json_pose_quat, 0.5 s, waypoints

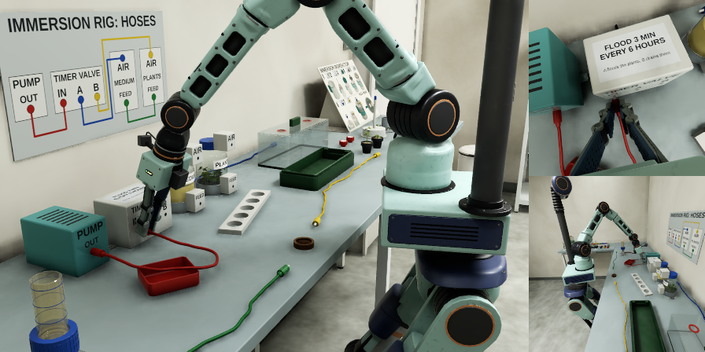R 595 105 55, 38 -12 -92, -29 -96 0, 13. Base. Camera 111 1126 495, 20 -94 -29, -98 -21 -1
{"arm": {"position": [0.595, 0.105, 0.055], "rotation": [0.032, 0.969, -0.141, 0.201], "gripper": 0.013}, "base": [0.000, 0.000, 0.000]}

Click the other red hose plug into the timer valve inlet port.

{"arm": {"position": [0.619, 0.097, 0.058], "rotation": [0.034, 0.966, -0.144, 0.212], "gripper": 0.000}}
